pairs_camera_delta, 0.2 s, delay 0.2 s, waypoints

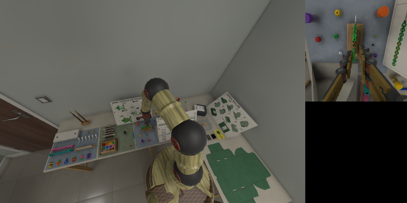R -58 238 1066, 0 61 79, -31 -75 58, 16. Base. Camera 1111, 0 -61 -79

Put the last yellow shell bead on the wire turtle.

position x=+33 y=-47 z=+14 rotation rx=-0.4 ry=-20.2 rz=-26.6 | base forward=+0 left=+0 turn_left=+0.0
